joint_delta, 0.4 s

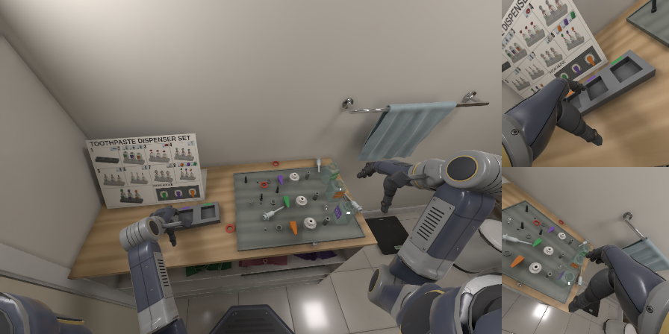R joints 50 34 -14 117 35 -115 -17, 412 -361 289, 0 0 -100, 100 9 0, 96, tips 15 -12 123, 21 106 124, 4 106 125, -13 107 122, -28 104 102. L joints 80 -14 -56 109 -2 -65 -17, 422 270 68, 0 0 -100, -98 -19 0, 96, tips 15 12 123, 23 -106 124, 6 -106 125, -10 -40 67, -22 -39 59. Torso joints 668. Base. Head -2 47. Camera 112 -4 728, 68 -2 -74, -3 -100 0

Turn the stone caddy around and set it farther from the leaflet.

L503519478498499491525500t500500500i500502500m500500500r500500500l500500500 B500500500
